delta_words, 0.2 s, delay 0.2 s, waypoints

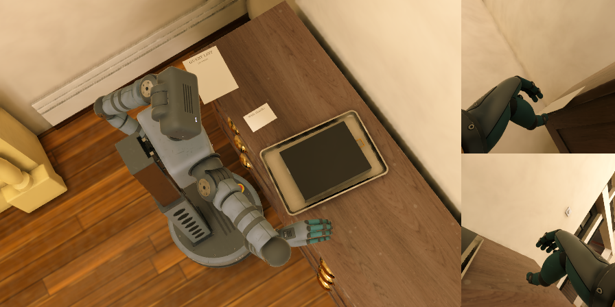R 73 1825 370, 78 62 12, 61 -79 10, 62, tips 14 9 124, 21 85 125, 4 86 126, -12 86 121, -27 87 110. L -374 1932 902, 43 46 77, -22 89 -41, 34, tips 15 -20 125, 23 -69 125, 6 -68 125, -10 -40 66, -21 -39 60. Camera 1963, -11 94 33, 99 12 0

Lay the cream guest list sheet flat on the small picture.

R open 1t500500500i500501500r500500500l499503498 L right 5 down 28 away 9 tipnear 2 tipleft 1 close 7t500494500i500503500m501501500r500500500l500500500
